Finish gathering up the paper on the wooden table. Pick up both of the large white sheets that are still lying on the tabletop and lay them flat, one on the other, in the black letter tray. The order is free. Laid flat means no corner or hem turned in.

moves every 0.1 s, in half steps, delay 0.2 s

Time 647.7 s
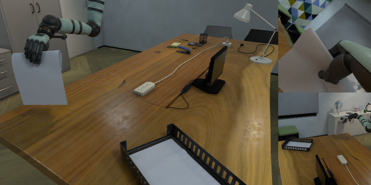C527 R392571471483587453513455412015t515532624i522562625m505563625r488557622l470558610e430558584

B496504501
R500500500 B492510503
B487515505
B482520507
B478525509
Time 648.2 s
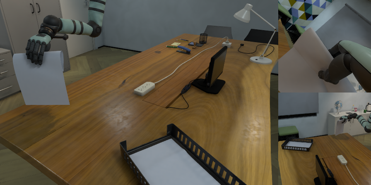C527 R395571468483587453514455412015t515532624i522562625m505563625r488557622l470558610e432558582

B474531510
B470535511
B467538512
B464542514
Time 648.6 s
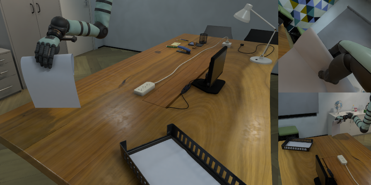C527 R411571456484587452516455412015t515532624i522562625m505563625r488557622l470558610e444558572

B461545515
B458548516
B456550516
B455551517
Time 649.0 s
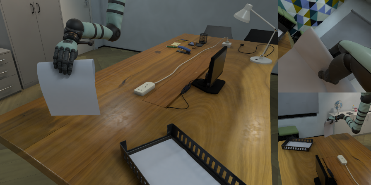C527 R437571438487587452520455413015t515532624i522562625m505563625r488557622l470558610e463558556

B454552518
B454552518
B454553517
B454552517
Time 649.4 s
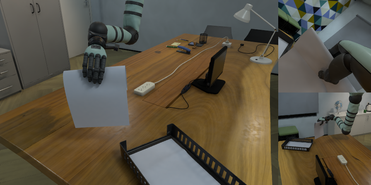C527 R469571418489587451525455414015t515532624i522562625m505563625r488557622l470558610e489558537

B455551517
B457549516
B459547515
B462544515
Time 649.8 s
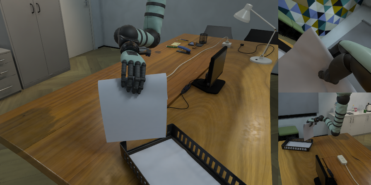C527 R502571399492587451529455416015t515532624i522562625m505563625r488557622l470558610e516558519

B465540514
B468536512
B472532510
B475528509
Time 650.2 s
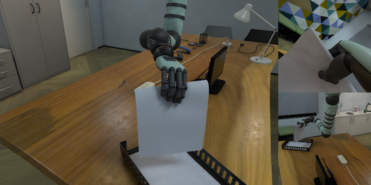C527 R530571385494587450533455417015t515532624i522562625m505563625r488557622l470558610e540558505

B479524508
B484519506
B489513504
B494507503
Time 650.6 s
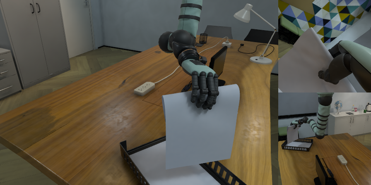C527 R548571377495587450535455418015t515532624i522562625m505563625r488557622l470558610e555558497

hold
hold
hold
hold
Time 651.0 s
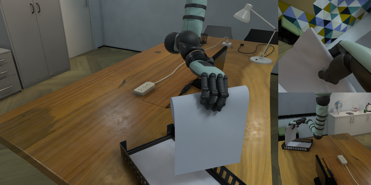C527 R552571375496587450536455418015t515532624i522562625m505563625r488557622l470558610e560558495

hold
hold
hold
hold
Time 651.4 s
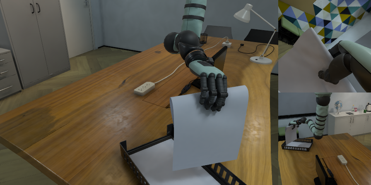C527 R552571376496587450536455418015t515532624i522562625m505563625r488557622l470558610e560558495

R483500493500492500500
R465502483500484500500
R449506470500476502500
R455516461500472500500
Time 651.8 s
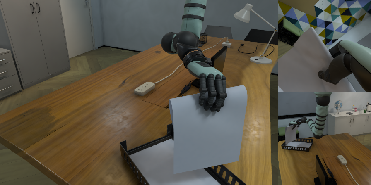C527 R550571375498587450539455420015t515532624i522562625m505563625r488557622l470558610e558557493

R484528445500478498500
R519540434498484498500
R539546433498490498500
R535546437498496498500
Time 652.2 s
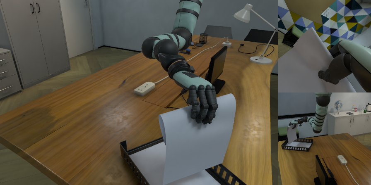C527 R544576364507586450552454428015t515532624i522562625m505563625r488557622l470558610e546550480

R536540443
R534534445500500502500
R530528447502502504500
R526526454504502504500
